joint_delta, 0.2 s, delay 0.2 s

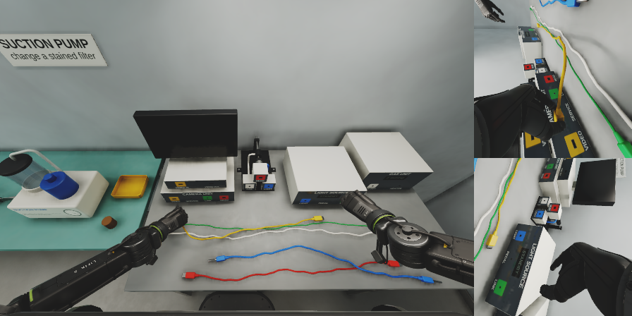R joints 76 93 -126 130 -32 -37 48, 396 -372 1054, 58 -49 -65, 65 76 0, 18, tips 13 18 104, 13 61 106, 5 36 63, -8 34 56, -18 33 50. L joints -7 54 -42 112 -26 -20 5, 412 218 932, 73 25 -64, -32 95 0, 6, tips 17 -25 104, 18 -51 105, 5 -38 53, -8 -36 47, -18 -35 43. Torso joints 924. Base. Head 0 50. Camera 129 -1 1590, 65 0 -76, 0 -100 0

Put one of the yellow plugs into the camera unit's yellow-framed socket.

R500500500500501500500499t500500500i500499499m500500500r500501500l500500500 L522556506379483764498494t499492498i496508497m500500500r500501500l500500500 B500500500
